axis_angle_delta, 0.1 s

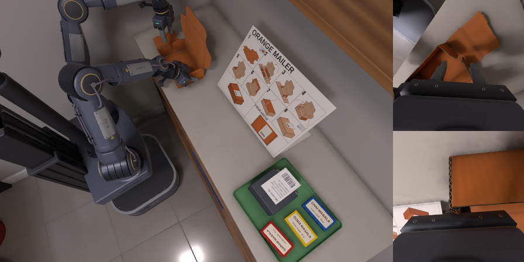R 531 7 27, 67 -7 -74, 11 99 1, 9. L 527 234 108, -2 -4 -100, 81 59 -4, 55. Base. Camera 240 -570 865, 17 37 -91, 84 -53 -6

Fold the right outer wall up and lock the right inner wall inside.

right position: 0.0 -0.2 -1.9; rotation: -0.40 -0.92 -0.01 1.0; gripper: 0.9
left position: 0.0 0.5 -0.1; rotation: -0.04 0.07 1.00 15.0; gripper: 5.2
base: 0.0 0.0 0.0
